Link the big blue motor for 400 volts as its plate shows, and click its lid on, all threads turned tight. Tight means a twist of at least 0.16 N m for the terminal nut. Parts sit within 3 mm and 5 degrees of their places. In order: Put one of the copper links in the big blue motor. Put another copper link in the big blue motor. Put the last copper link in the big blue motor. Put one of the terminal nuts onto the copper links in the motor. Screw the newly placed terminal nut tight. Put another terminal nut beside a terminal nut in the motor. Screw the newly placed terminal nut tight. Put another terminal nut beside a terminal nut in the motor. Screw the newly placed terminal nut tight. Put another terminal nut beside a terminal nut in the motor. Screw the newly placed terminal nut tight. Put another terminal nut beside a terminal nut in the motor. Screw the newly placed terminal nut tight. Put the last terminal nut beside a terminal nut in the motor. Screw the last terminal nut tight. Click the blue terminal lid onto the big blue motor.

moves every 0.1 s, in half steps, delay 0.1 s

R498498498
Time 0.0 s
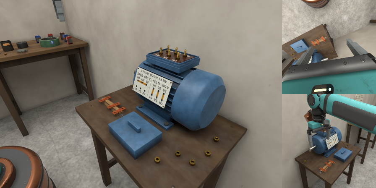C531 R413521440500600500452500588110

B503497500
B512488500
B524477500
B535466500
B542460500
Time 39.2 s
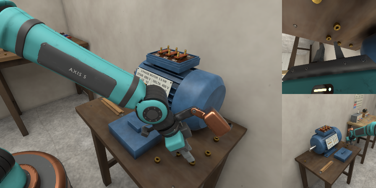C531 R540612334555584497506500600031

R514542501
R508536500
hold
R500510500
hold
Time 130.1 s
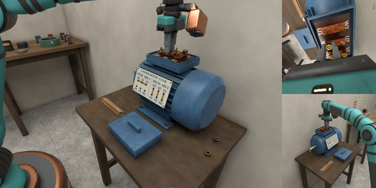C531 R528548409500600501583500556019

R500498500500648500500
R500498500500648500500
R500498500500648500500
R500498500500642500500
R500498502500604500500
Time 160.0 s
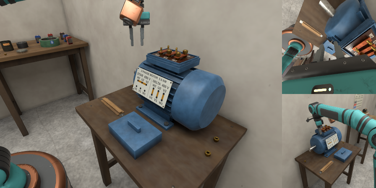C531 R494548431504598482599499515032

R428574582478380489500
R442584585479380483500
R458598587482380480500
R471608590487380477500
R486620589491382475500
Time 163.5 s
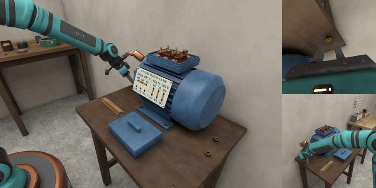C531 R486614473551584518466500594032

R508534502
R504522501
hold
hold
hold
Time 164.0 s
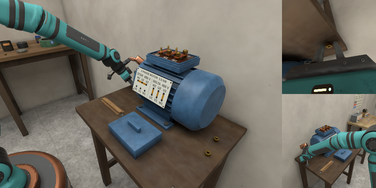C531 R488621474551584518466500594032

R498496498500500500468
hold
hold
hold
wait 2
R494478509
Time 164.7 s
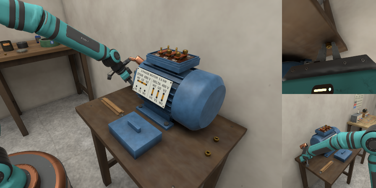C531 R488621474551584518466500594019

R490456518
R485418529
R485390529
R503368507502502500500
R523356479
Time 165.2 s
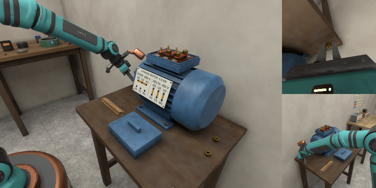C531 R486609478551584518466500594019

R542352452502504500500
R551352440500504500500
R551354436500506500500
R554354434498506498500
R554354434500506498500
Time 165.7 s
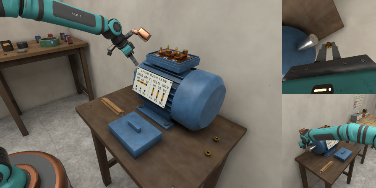C531 R494581469551584517469499595019

R554354432500506498500
R555356430500508500500
R558360427
R566370419498508500500
R572382408
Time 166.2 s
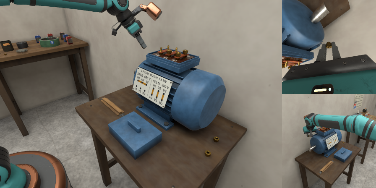C531 R506553456552584515473499596019

R583402396500506498500
R590422385500506498500
R595448378500506498500
R599472373
R596494376498504500500
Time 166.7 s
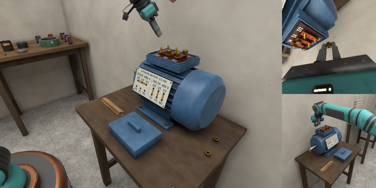C531 R523536435552584513477499597019

R588512385
R565526414
R539536445
R516528473
hold
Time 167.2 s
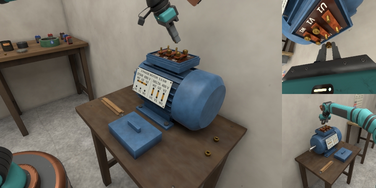C531 R537540417552584512478500598019

hold
hold
R498498502
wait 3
R496498501
R495498503
hold
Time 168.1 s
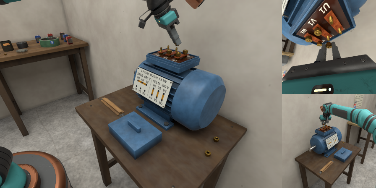C531 R538541416553584512478500598019

R498496502
hold
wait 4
R498500500
R498504500
R498510500
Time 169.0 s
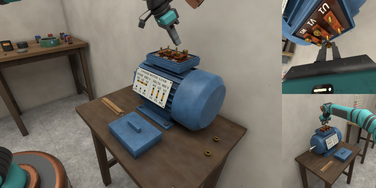C531 R538542416553584512478500598019

R498512500
R498514500
R498512500
R498512500
R498512500
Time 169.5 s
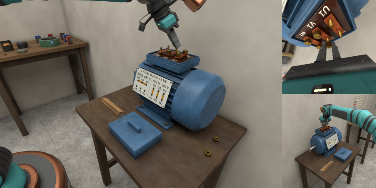C531 R538545416553584512478500598019

R498512500
R498512500
R498510500
hold
hold
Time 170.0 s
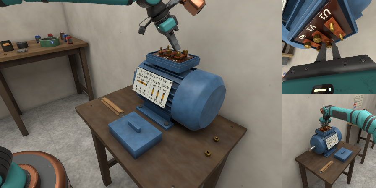C531 R538547416553584512478500598018

R498500500500500500513
hold
hold
hold
hold
R496496499497500514500
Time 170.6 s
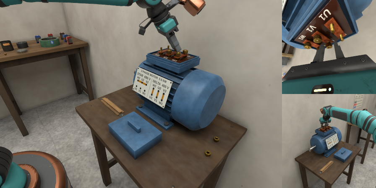C531 R538547416553584512478500598031

R498498500493500529500
R498498500490500543500
R500500502491500549500
R496500499488500551500
R494498499488500551500
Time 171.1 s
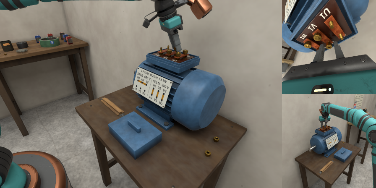C531 R538548416533594508478500598031

R494500499488500551500
R496500499491506549500
R496500499495540538500
R498498500499584522469
R496496499500620510500
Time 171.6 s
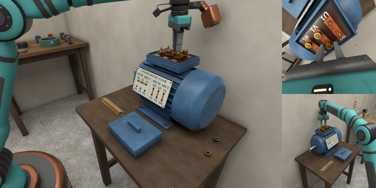C531 R538548416502600501487499599031

R496494499499638504500
R496496501500642502500
R496496501500644500500
R498496502500644500500
R498496502500646500500
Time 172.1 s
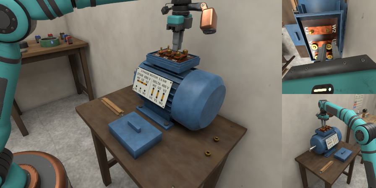C531 R537548416500600500572499569019

R498496502500646500500
R498496502500644500500
R500496502500644500500
R500496502502644500500
R500496502502644500500
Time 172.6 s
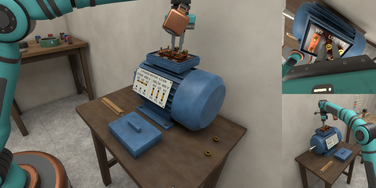C531 R537548416500600500597500477019

R500496502502636500500
R500496502502564500500
R502496502502478500510
R502496502500404498500
R500498502500368498500
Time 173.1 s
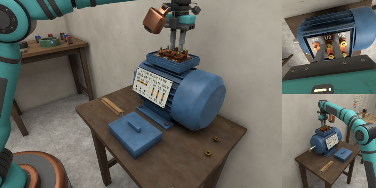C531 R537548416500600500574500432029

R498498500500358498500
R496496499500356500500
R498498500500356500500
R498498502500354498500
R498498502500354498500
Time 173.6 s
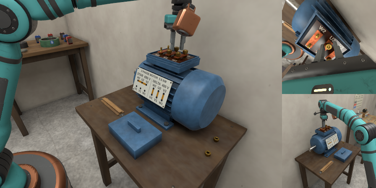C531 R537548416500600501597500522029

R496496499500354498500
R496496499498356498500
R498498500500356498500
R498498500500356498500
R498498500500360498500
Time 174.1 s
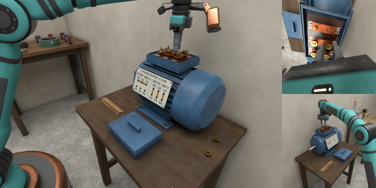C531 R537548416500600500534500594029

R498496500500396498500
R498496502500438500500
R498496502500476500500
hold
hold
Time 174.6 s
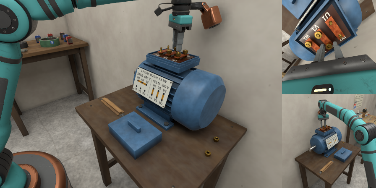C531 R537548416500600500478500597029

hold
R496498499500546500471
R498498500500590500500
R498498500500628500500
R498498500500640500500
R498498500500644500500
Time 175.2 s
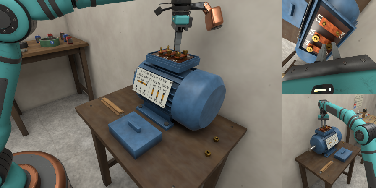C531 R537548416500600500514500599018

R498498500500644500500
R498498502500644500500
R498498502500644500500
R498498502500644500500
R498498502500646500500
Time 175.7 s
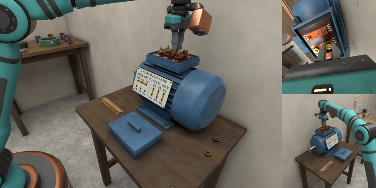C531 R537548416500600500590500543018

R500498502500644500500
R500498502502644500500
R500498502502644500500
R500498502502630500500
R500498502500556500500
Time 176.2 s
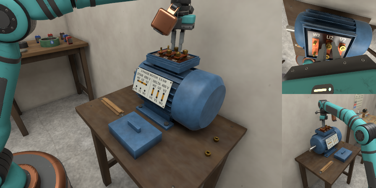C531 R537548416500600500585500447018

R500498502500470500510
R500498502500398500500
R500498500500366500500
R498496500500358498500
R496496499500356498500
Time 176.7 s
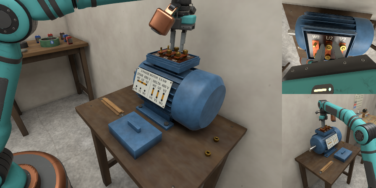C531 R537548416500600500590500457028

R496496499500356498500
R496496499500354500500
R498498500500356500500
R498498500500356500500
R498498502500356498500
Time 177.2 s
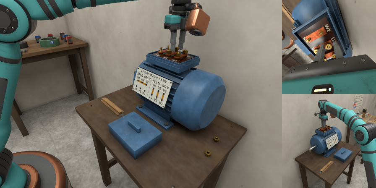C531 R537548416500600500585500552028

R498496500500356498500
R498496502500354498500
R498498500500370498500
R498498500500444498500
R496498499500530500472
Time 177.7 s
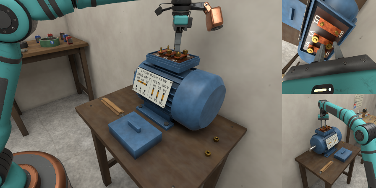C531 R537548416500600500503500600028

R496496499500602500500
R498498500500634500500
R498498500500644500500
R498498502500644500500
R498498502500644500500
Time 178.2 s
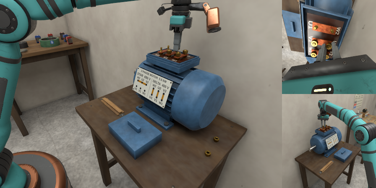C531 R537548416500600500551500586019

R498498502500644500500
R498498502500644500500
R498498502502646500500
R500498502502646500500
R500498502502646500500
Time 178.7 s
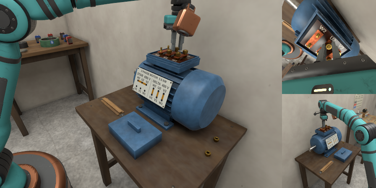C531 R537548416500600500600500504019

R500498502500644500500
R500498502500636500500
R500498502500600500500
hold
hold
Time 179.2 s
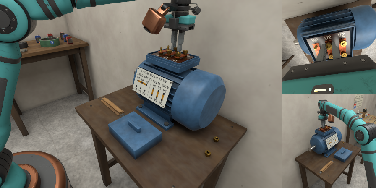C531 R537548416500600500562500421019

hold
hold
hold
R498498500500500500500
hold
hold
hold
R498496500500500500500
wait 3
R500498502502456498510
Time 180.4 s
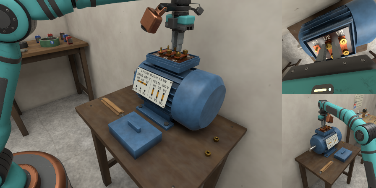C531 R537548416500600500553500415019

R500498502502414498500
R500498502502376498500
R500496500500362498500
R498496500498358498500
R498496500498356498500
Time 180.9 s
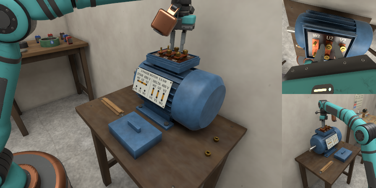C531 R537548416500600501593500464029

R496498499498356500500
R498498502500356500500
R498498500500356500500
R498498502500354498500
R496498499500354498500
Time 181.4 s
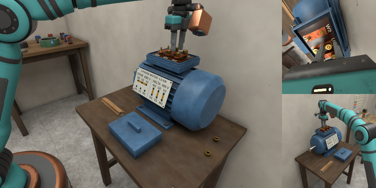C531 R537549416499600500581500559029

R496496499500356498500
R498496500500356498500
R498496500500366498500
R498498500500436498500
R498498500500522500471
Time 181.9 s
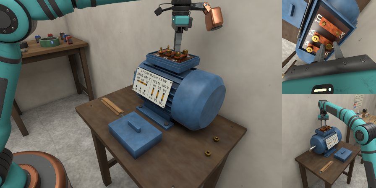C531 R537548416500600500497500600029

R498498500500596500500
R498498500500632500500
R498498502500644500500
R498498502500646500500
R498498502500644500500
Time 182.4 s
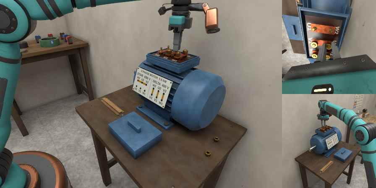C531 R537549416500600500557500582018

R498498502500644500500
R498498502500644500500
R498498502500644500500
R500498502500644500500
R500498502500644500500
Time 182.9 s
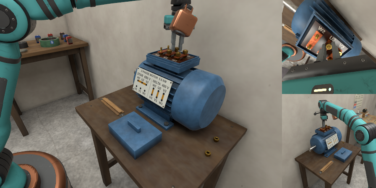C531 R537549416500600500600500496018

R500498502502646500500
R500498502502636500500
R500498502502566500500
R500498502500478500510
R500498502500402500500
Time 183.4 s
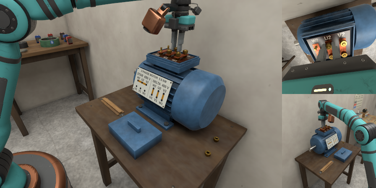C531 R537549416500600500566500424018

R500498500500366498500
R498496500500356498500
R496496499500356498500
R496496499500356500500
R498498502500356500500
